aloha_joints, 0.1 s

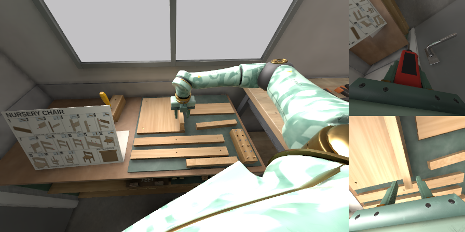R joints 85 49 -97 103 -129 93 52, 465 -248 135, 0 -2 -100, -42 -91 1, 48. L joints 119 54 -102 20 -122 109 132, 521 677 405, 26 9 -96, -35 94 -1, 42. Torso joints 350. Base. Head -27 50. Camera 131 -34 612, 57 -29 -77, -45 -89 0
[2.074, 0.935, -1.777, 0.358, -2.133, 1.899, 2.298, 0.38, 1.487, 0.857, -1.685, 1.792, -2.253, 1.624, 0.909, 0.44, 0.350, 0.000, 0.000, 0.000, -0.468, 0.879]

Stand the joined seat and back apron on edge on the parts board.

[2.079, 0.940, -1.779, 0.371, -2.136, 1.901, 2.304, 0.29, 1.475, 0.856, -1.685, 1.791, -2.258, 1.612, 0.915, 0.44, 0.350, 0.000, 0.000, 0.000, -0.467, 0.879]
